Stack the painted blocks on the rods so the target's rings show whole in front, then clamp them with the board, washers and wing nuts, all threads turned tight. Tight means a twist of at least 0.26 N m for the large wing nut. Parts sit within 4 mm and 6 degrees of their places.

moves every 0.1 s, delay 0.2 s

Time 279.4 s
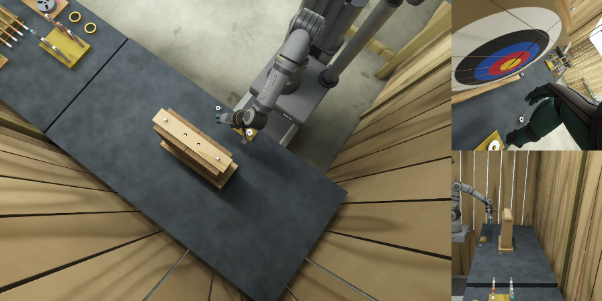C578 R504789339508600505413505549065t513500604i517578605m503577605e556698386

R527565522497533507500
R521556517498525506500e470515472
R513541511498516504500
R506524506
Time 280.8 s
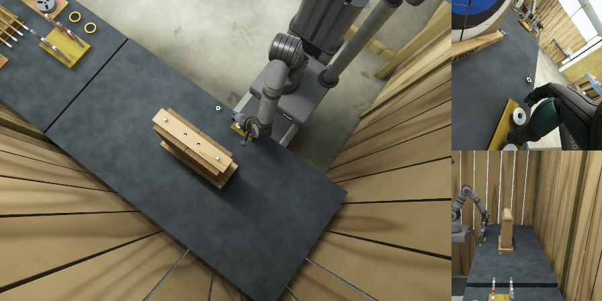C578 R513816347500600500438500579053t513506604i517571605m503572605e542705372

Rt500505500i500495500m500495500
R500500500t500505500i500495500m500495500
Ri500495500m500495500
Rt500504500i500496500m500495500
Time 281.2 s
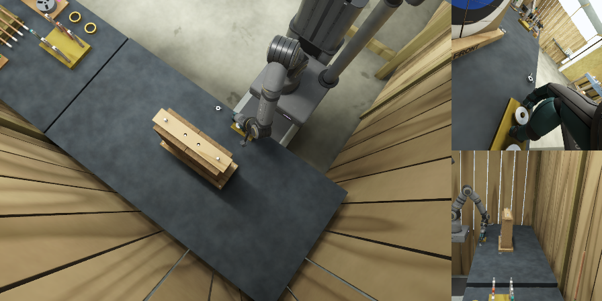C578 R513816347500600500438500579043t513511604i517565605m503567605e541706372

Rt500504500i500496500m500495500
Rt500504500i500496500m500495500
Rt500504500i500496500m500495500
Rt500504500i501496500m500495500
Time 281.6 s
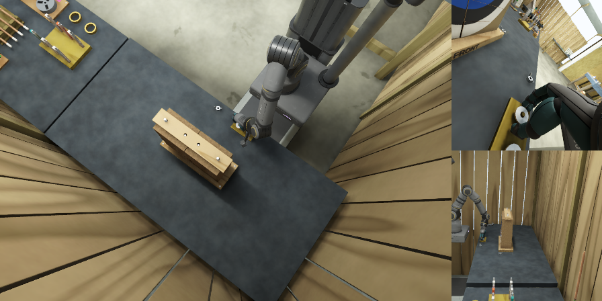C578 R513816347500600500438500579031t513516605i517559605m503560605e541706372

Rt500504500i501496500m500495500
Rt500505500i500501500m500495500
Rt500501500i500499500m500499500
Rt500508498i499495499m500498499
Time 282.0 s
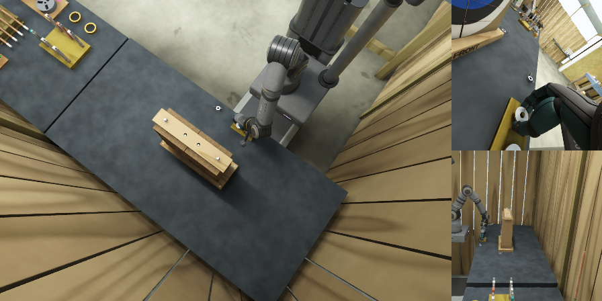C578 R513816347500600500438500579025t513518605i518557605m503555606e541706372

R499498500t500514497i499490498m500496498
R499495500t500513497i500492498m500496498
R499490500t501513497i500491497m500495498
R499485500t501513497
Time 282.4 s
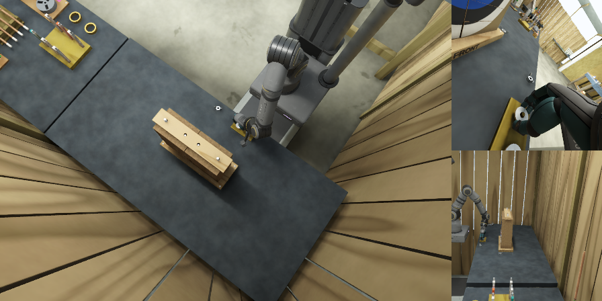C578 R513816347500600500438500579023t513520604i517556605m503555605e542705372

R496477499501498500500t501514497i499491498
R490468498501496500500
R479455495501490499500
R468443492501485498500m501495498
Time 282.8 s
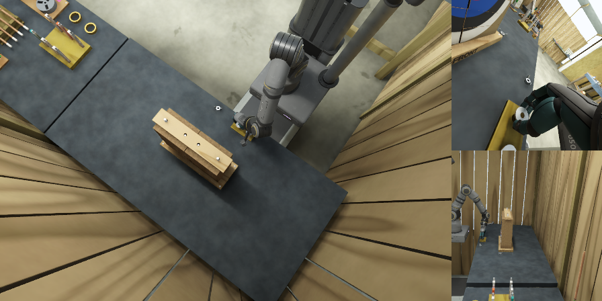C578 R513811347500600500438500578023t513520605i518556605m503555605e545703376

R460435491502481498500t501514496
R456432491502478497500t501515496i500490497
R454431491502477498500t501516496m500494498
R454431492501475498500t501517495i499488496
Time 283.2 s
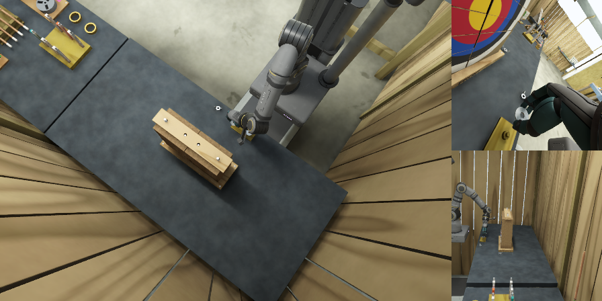C578 R503795344502600501427501568023t513520605i518556606m503555605e553699384

R454430492501475499500t501518495m500493498
R455430493501475499500
R455430492500475500500
R455431492500475501500
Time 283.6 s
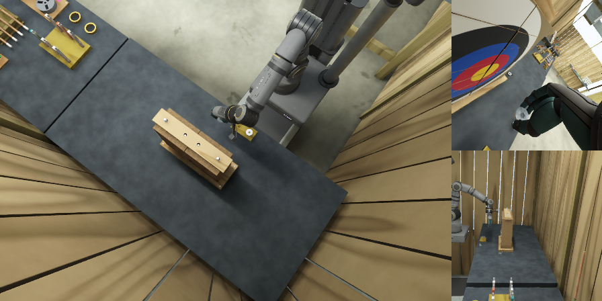C578 R488770341504600503410502544022t513520604i518555605m503554605e557698389

R454432490499474503500
R452434489499474503500
R448438486498471503500
R444443484498469503500
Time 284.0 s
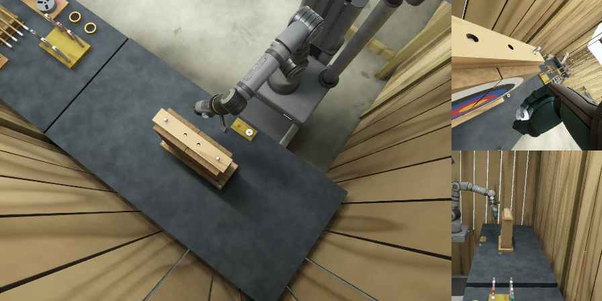C578 R476752339502600503402501522022t513520604i517555605m503554605e556698389

R440456481498465502500
R440471480498463501500
R448492483498466500500
R460507487498473499500
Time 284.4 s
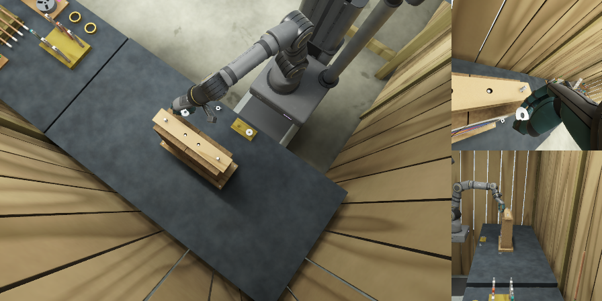C578 R459735334500600502401500489022t513520604i517555605m503554605e544701385

R476512493499483500500
hold
hold
hold
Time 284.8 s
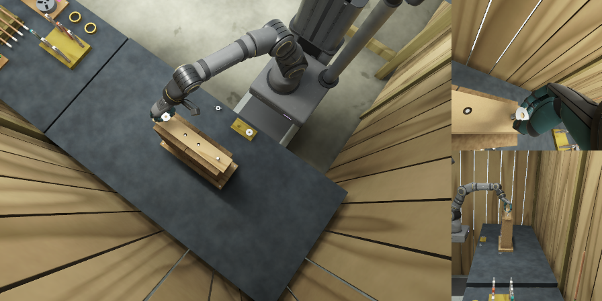C578 R446736330500600500408500461022t513520604i517555605m503554605e534705383

hold
hold
R500502498
R500504497
R500505497
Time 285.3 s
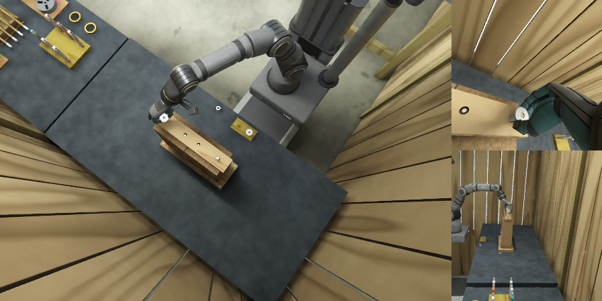C578 R446736330500600500408500460022t513520604i517555605m503554605e534705383

hold
R500502500
hold
hold
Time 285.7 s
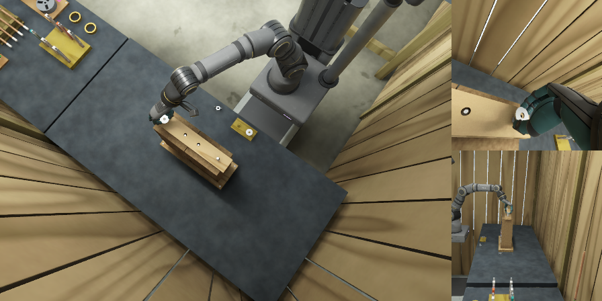C578 R446738329500600500408500461022t513520604i517555605m503554605e534705383

hold
R499500500
R499500501
hold
R499500501
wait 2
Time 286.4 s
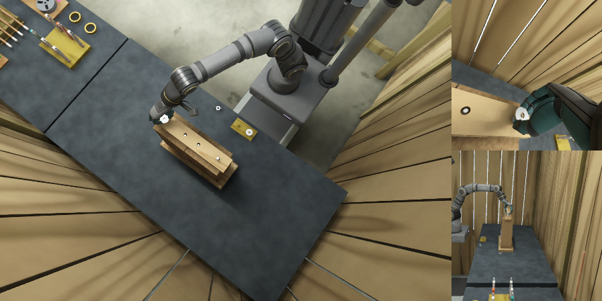C578 R446738329500600500408500461022t513520604i517555605m503554605e534705383

hold
R499501500
R499502500
R500503500
R500504500
R500504500
R500505500
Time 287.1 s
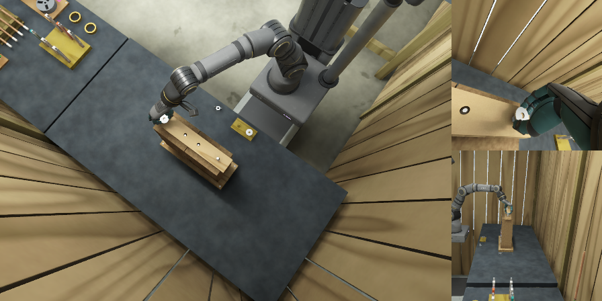C578 R446738329500600500408500461022t513520604i517555605m503554605e534705383

R499506500
R499506500
R499506500
R500505500
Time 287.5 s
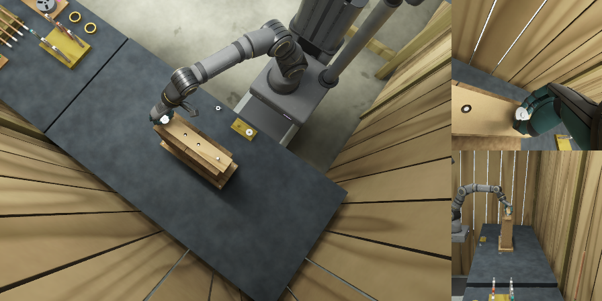C578 R446740329500600500408500461022t513520604i517555605m503554605e535705383

hold
R500502500
hold
Rt500518495m501493497
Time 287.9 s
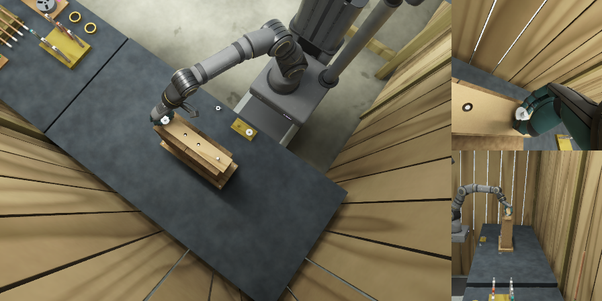C578 R446742329500600500408500461022t513520604i517555605m503554605e535705383

hold
hold
Rt500509498i500494499m500497499
Rt501500500i500500501m499500500
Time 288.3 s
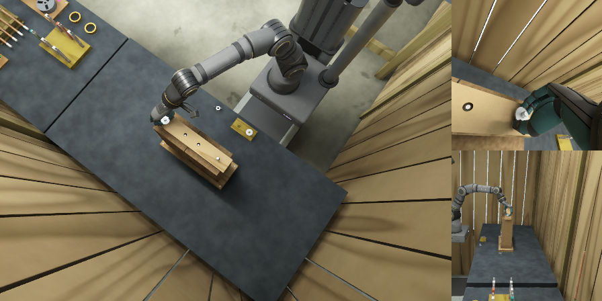C578 R446742329500600500408500461022t512520604i517555605m503554605e535705383

Rt501499500i500501500m500501500
Rt500499500i500501500m500502500
Rt500499500i500502499m500502500
Rt500498500i500503500m500503500
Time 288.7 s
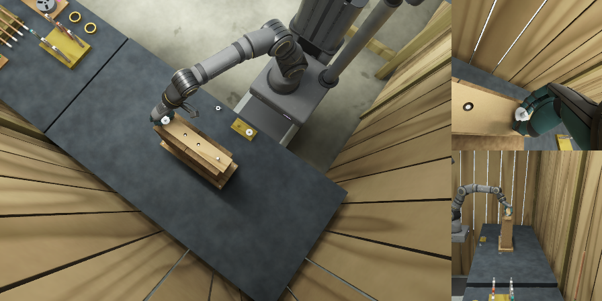C578 R446742329500600500408500461025t513518605i518557606m502555606e535705383

Rt500492500i500510500m500510500
Rt500488500i500514500m501515500
Rt500489500i500513500m501514500
hold
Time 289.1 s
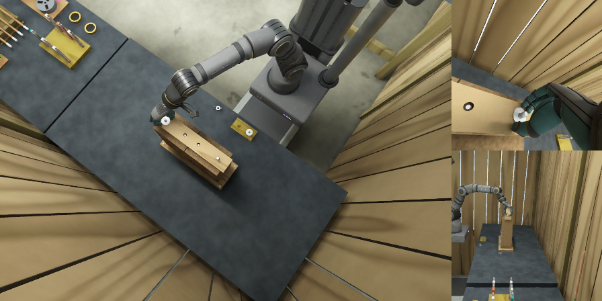C578 R446742329500600500408500461041t513512605i518565606m503565606e535705383

hold
hold
hold
hold
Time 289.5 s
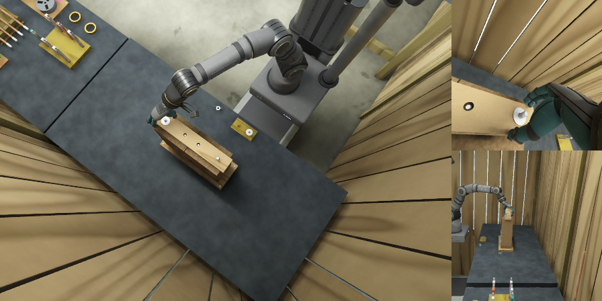C578 R446742329500600500408500461056t513505605i518573606m503573606e535705383

R499498500
R499496500
R499490500
R500484500
R506478501500502500500
R517475504501507501500
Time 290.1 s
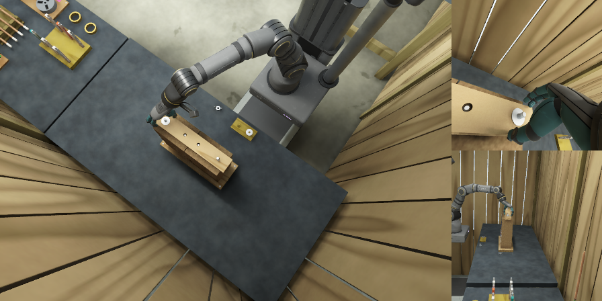C578 R446740329500600500408500461056t513505605i518573606m503573606e534705383

R534480508502514501500
R554492512503523502500
R567510513504528501500
R572528513503530501500
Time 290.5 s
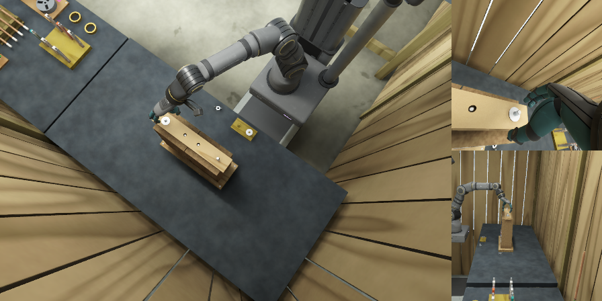C578 R457734331499600502403499475056t513505605i518573606m503573606e542702384

R568543511503528499500
R563554508502526498500
R557561505502524498500
R553565503501522498500
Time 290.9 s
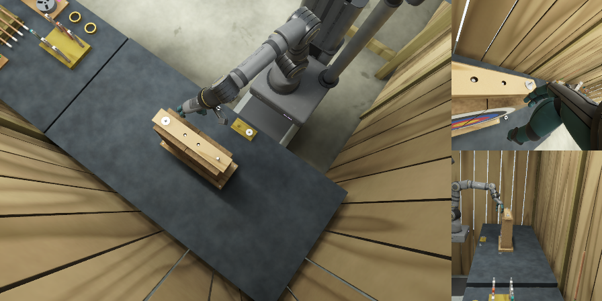C578 R475744335500600505400500502056t513505605i518573606m503573606e557698390

R550568502501521498500
R549569501500520499500
R549570501500519499500
R549570501499519500500
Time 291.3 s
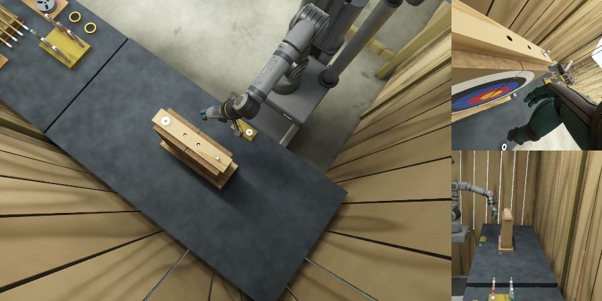C578 R492765335502600506403501524056t513505605i518573606m503573606e561698391

R550569502498518501500
R550569504498518502500
R550568505497517502500
R549569506497517502500e472509468
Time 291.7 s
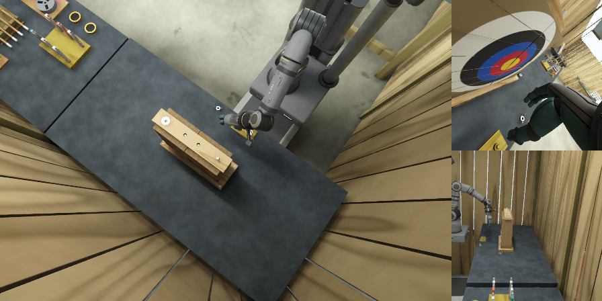C578 R507786336502600504410500543056t513505605i518573606m503573606e558698387

R543564506497515501500e469512465
R533556506497512501500
R521541504
R511524503
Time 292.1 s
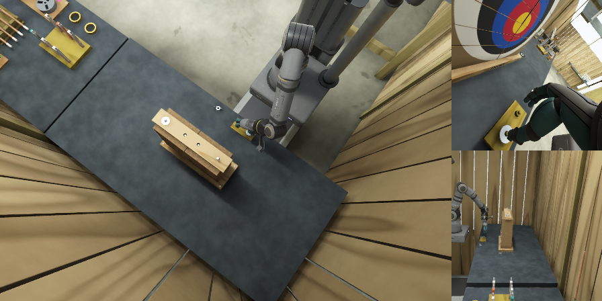C578 R522808338500600501419500558056t513505605i518573606m503573606e549702376

hold
hold
hold
hold
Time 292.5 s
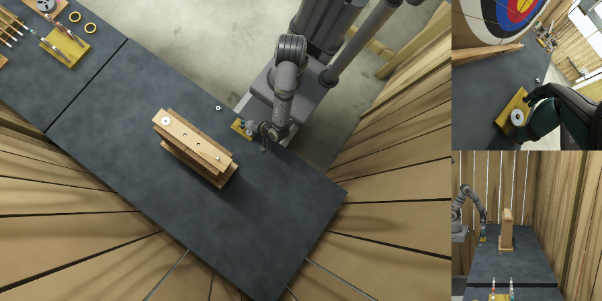C578 R524813338500600500420500559056t513505605i518573606m503573606e546704372

R499505500t500504500i500497500m500495500
R499509500500501500500
R499511500t500504500i500497500m500495500
R499510500t500504500i500496500m500495500
Rt500504500m500495500
Rt500504500i500496500m500494500
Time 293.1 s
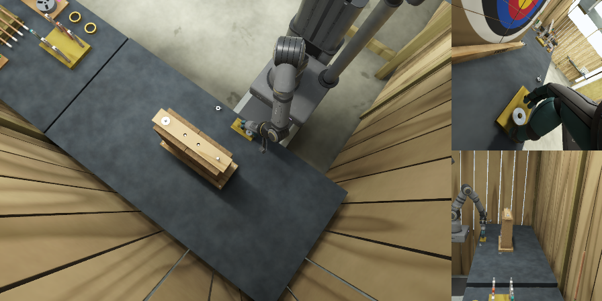C578 R524815338500600500420500560048t513509605i518570606m503568606e545705370

Rt500504500i500495500m500494500
Rt500504500i500495500m500494500
Rt500504500i500494500m500494500
Rt500504500i500494500m500494500
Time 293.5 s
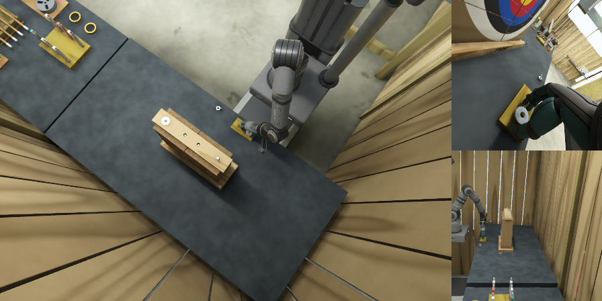C578 R524816338500600500420500560038t513513605i518565606m504561606e544705370

Rt500505500i500493500m500494500
Rt500505500i500493500m500494500
Rt500505500i500493500m500499500
Rt500501499i500497499m500498499
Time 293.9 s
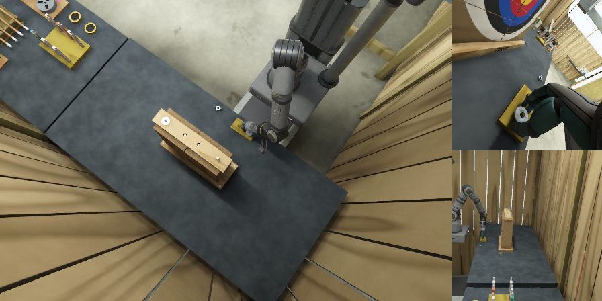C578 R524816338500600500420500560027t513517605i518558606m503556606e544705370

R500498500t500508498i500494498m500496498
R500495500t501515496i499490496m500493497
R500490500t501514497i499491498
R499485499
